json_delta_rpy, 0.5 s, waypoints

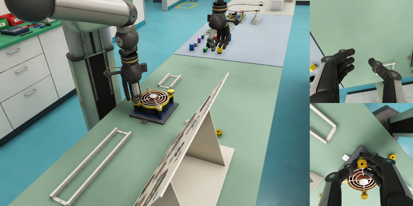R 357 -53 83, -4 1 -100, -94 34 4, 19, tips 0 -17 144, 23 12 145, 0 19 147, -23 10 145. L 370 395 162, 0 -1 -100, 11 -99 1, 35, tips 0 27 145, 23 -25 147, 0 -25 146, -23 -25 146. Base. Camera 1059 -462 573, -68 49 -54, 62 78 -8

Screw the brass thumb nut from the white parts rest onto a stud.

{"right": {"position": {"x": -2.3, "y": -0.4, "z": -0.7}, "rotation": {"roll": -0.1, "pitch": -0.2, "yaw": -64.8}, "grip": 0.03, "thumb": {"thumb_x": 0.0, "thumb_y": 8.8, "thumb_z": -2.9}, "index": {"index_x": 0.0, "index_y": -0.1, "index_z": 0.0}, "middle": {"middle_x": 0.0, "middle_y": -9.9, "middle_z": -3.3}, "ring": {"ring_x": 0.0, "ring_y": 0.1, "ring_z": 0.0}}, "left": {"position": {"x": -0.1, "y": 0.0, "z": 0.0}, "rotation": {"roll": 0.1, "pitch": 0.4, "yaw": -0.2}, "grip": 0.28, "thumb": {"thumb_x": 0.0, "thumb_y": -0.1, "thumb_z": 0.1}, "index": {"index_x": 0.0, "index_y": 0.3, "index_z": -0.7}, "middle": {"middle_x": 0.0, "middle_y": 0.1, "middle_z": 0.0}, "ring": {"ring_x": 0.0, "ring_y": -0.1, "ring_z": -0.3}}, "base": {"forward": 0.0, "left": -0.3, "turn_left": 0.0}}
